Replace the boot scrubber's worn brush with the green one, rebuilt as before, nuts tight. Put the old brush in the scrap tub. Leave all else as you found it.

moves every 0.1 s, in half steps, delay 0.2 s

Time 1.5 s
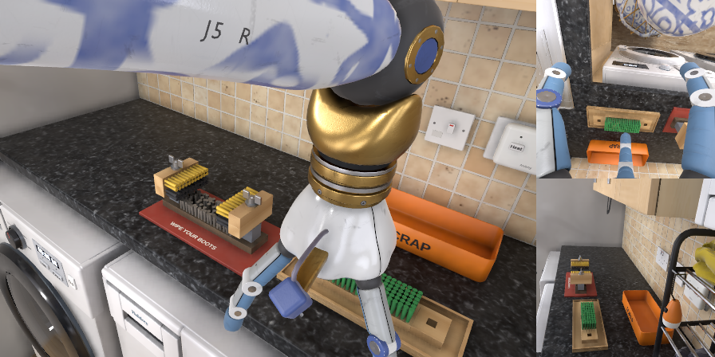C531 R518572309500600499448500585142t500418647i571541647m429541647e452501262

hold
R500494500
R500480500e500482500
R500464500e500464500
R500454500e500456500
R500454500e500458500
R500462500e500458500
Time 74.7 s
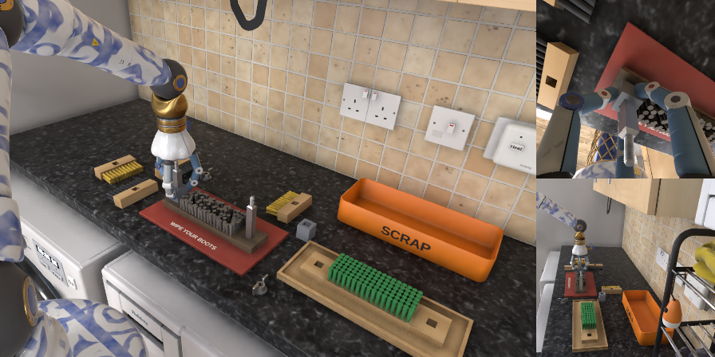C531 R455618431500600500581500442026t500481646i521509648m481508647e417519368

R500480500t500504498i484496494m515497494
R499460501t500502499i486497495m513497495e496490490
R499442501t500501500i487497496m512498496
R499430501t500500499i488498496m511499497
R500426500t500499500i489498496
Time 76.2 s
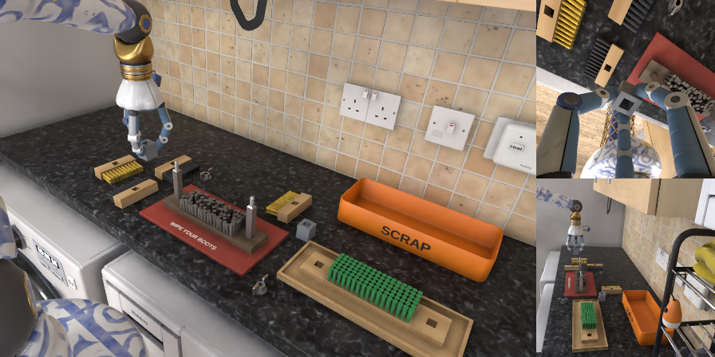C531 R434596436500600500581500442028t500479646i521509648m480509648e409515360

R415552521
R420554519
R428556516503500500500
R442560513
R456560510
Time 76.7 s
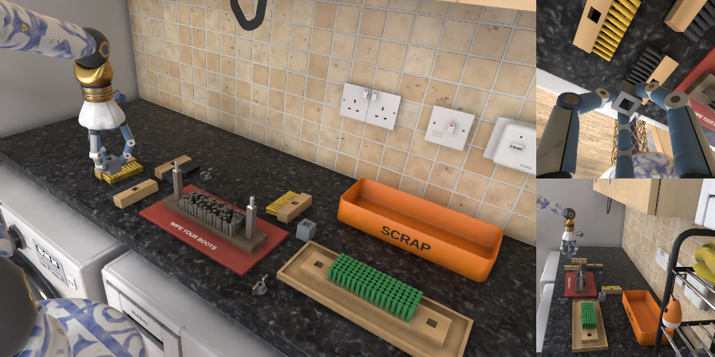C531 R412611441500600500581500442028t500479646i521509648m479509648e399524364

R473552507
R489540503
R497522500
hold
hold
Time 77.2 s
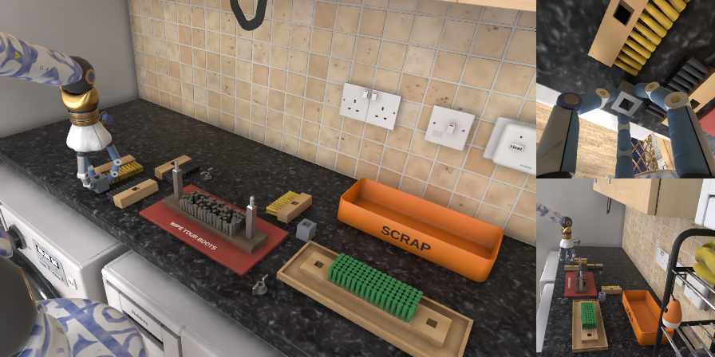C531 R405623443500600501581501442028t500479646i521509648m479509648e396531366

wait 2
R500500500i493499498m506499498
Ri498500499m502500499
Rt500499500i501500500m499500500
R501496499t500498500i501501500m499501500
R506482497500498500500t500497500i501501500m499501500
R514466494500492500500t500497500i502501500m498502500
R535456487499478499500t500494500i505504499m495504499
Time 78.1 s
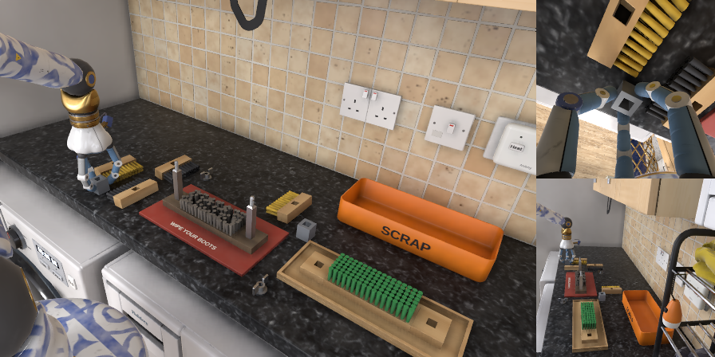C531 R405622443500600501582501442032t500477646i523510648m478509648e396530366

R559456479499464499500t500489501i508507499m492507499
R579466474499454499500t500485501i511509499m489509499e535458487
R589476469499448499500t500482500i513509499m487509499e539462488
R594484466499442499500t500482500i514509499m486509499
R599490468499438499500t500482500i515509500m485509500
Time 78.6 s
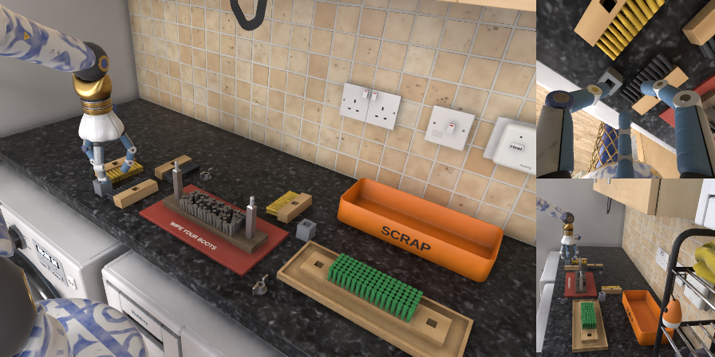C531 R419612438500600501595500468057t500463647i532518647m468517647e404519362

R600492466499438499500t500482500i515509500m484510500
R600492466499438499500t500488500i511507500
R599490465499440499500t500495500
R600492466499440499500m497502500
R600492466499438499500
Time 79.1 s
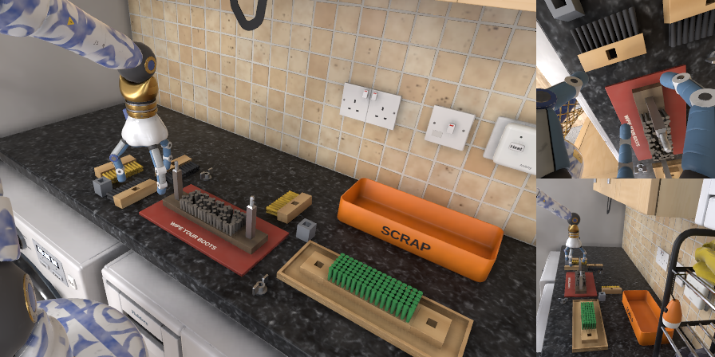C531 R446610429500600501597500525107t500437647i553530647m447530647e421511360

R596494468500440497500e549488495
R592498469500444497500
R583504472499448499500
R562514479499462499500
R538518487499476499500
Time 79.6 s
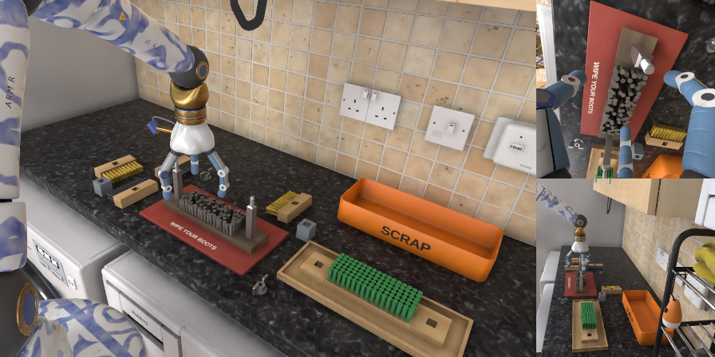C531 R474609420500600501567500575109t500437647i554531647m445531647e435507359

R514512494
R504504499500498500500
hold
hold
R500516500t500505500i498499500m502499500
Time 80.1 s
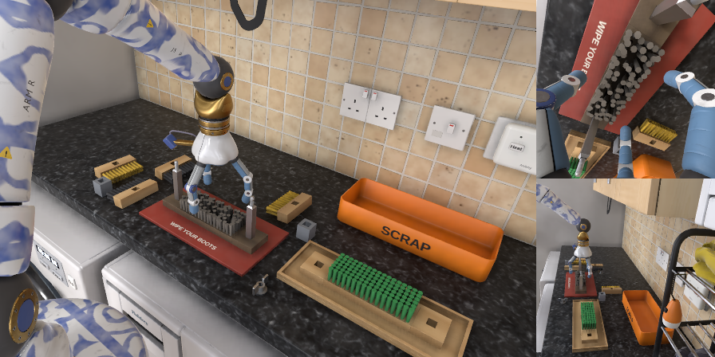C531 R479611418500600500558500581109t500437647i554531647m445531647e439508360

R501530501500498500500t500510500i493496500m507496500
R501530501t500512500i490494500m510494500
R501522499i490494500m510494500
R501512499t500505500i490494500m510494500
R500506500t500503500i490494500m510494500
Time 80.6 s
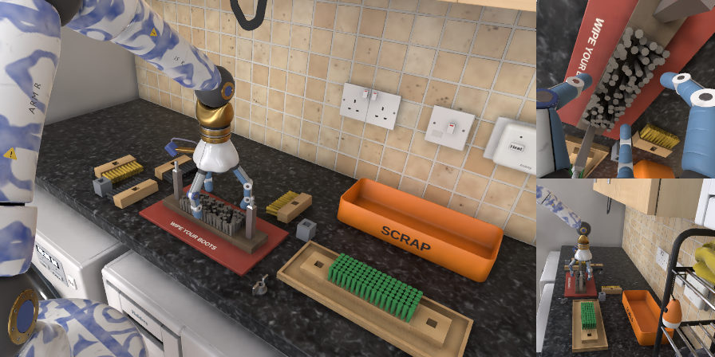C531 R479617419500600500558500582090t500448647i546527647m453527647e439510362

R500504500t500504500i490494500m510494500
Rt500508500i489494500m511494500
Rt500504500i489494500m511494500
Rt500499500i489493500
Ri489492499m498500499
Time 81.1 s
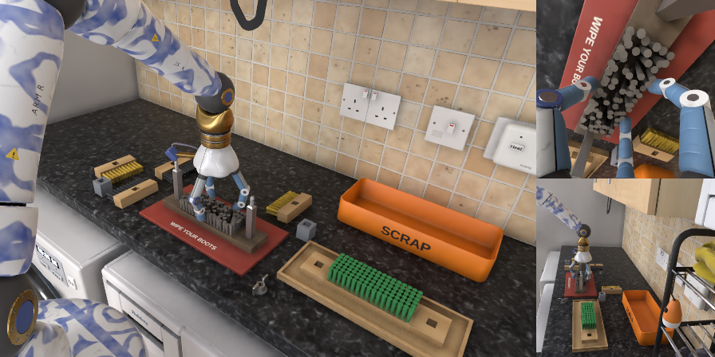C531 R479618419500600500558500582063t500453647i530519647m469519647e440511363

Ri488491499
Ri488491499
Ri488490499
Rt500504499i495493496m505497499
Rt500511498i489489492m513493497
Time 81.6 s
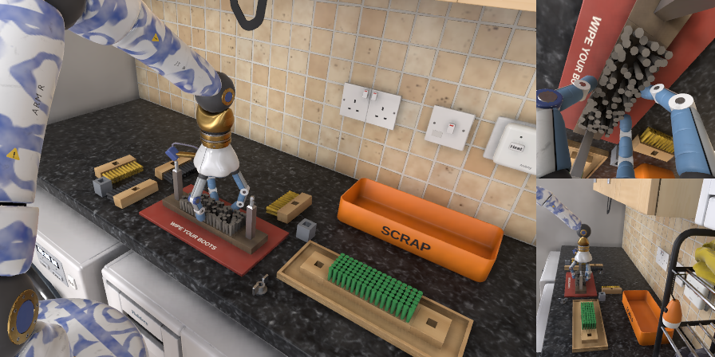C531 R480618419500600501558500582059t500451647i520516649m468519646e440511363

Rt500517497i483485488m519489494
Rt500518497i483484489m516490494
R499498499t500520497i486483491m510490496
R499494499i491483493m504490497
R500488500t500519497i493483494m503490498
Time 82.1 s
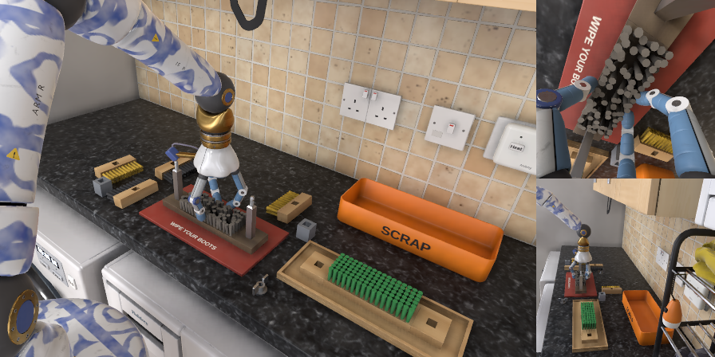C531 R480618419500600500558500582044t500452646i511515644m482515643e440511363

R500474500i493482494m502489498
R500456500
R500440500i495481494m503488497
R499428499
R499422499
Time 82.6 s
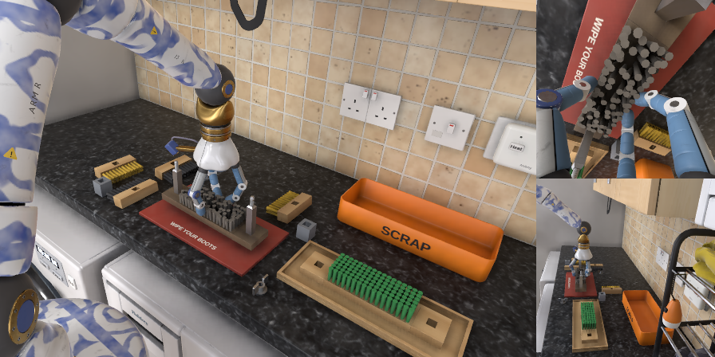C531 R480612419500600501557500582044t500451647i510514645m481514644e439508359

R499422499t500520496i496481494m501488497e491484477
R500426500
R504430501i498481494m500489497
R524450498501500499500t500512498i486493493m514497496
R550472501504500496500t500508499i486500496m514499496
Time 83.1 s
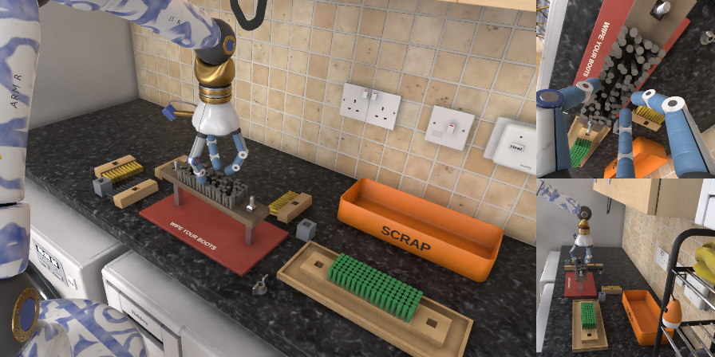C531 R480592419500600501557499582024t500467644i508499641m481504642e438503353

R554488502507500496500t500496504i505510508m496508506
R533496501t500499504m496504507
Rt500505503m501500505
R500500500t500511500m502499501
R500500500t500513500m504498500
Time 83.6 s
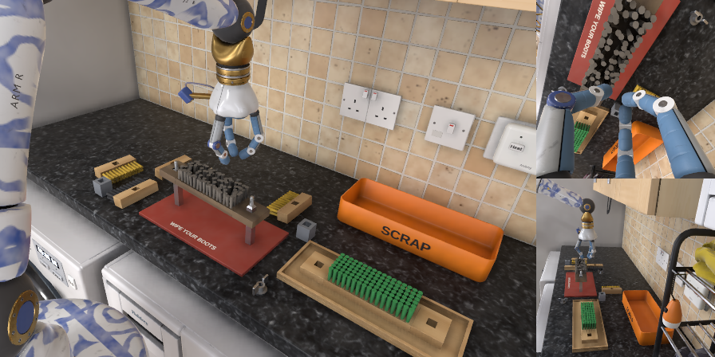C531 R489586419502600504557495582020t500472646i508504646m485509646e441503352

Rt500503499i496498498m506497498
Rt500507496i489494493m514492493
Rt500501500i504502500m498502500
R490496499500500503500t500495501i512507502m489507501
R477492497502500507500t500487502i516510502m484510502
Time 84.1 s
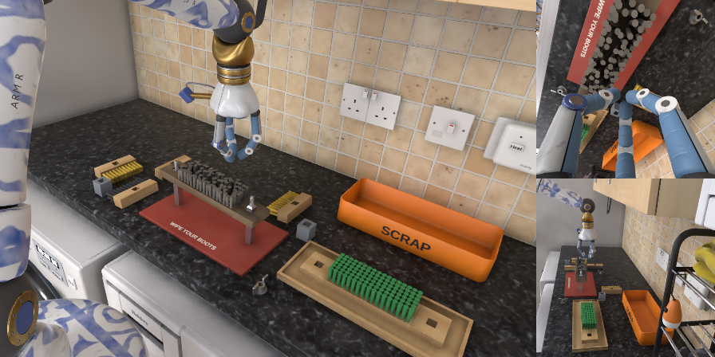C531 R489586419503600504557495582002t500486644i506503644m493503644e441503352

R466502495500500511500t500484501i517510501m483510501
R459522493499500513500t500483501i517510501m484509501
R467536496t500483500i516510500m484509500
R483538497500500503500t500483500i516509500m484509500
R494528497500500503500t500483500i516509500m484509500
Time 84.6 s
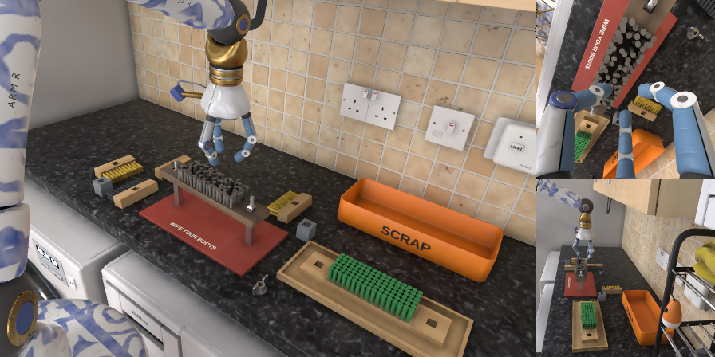C531 R481589418495600504558499582051t500466647i529516647m472516647e440502351

Rt500483500i516509500m484509500
Rt500485500i514508500m486508500
hold
hold
hold
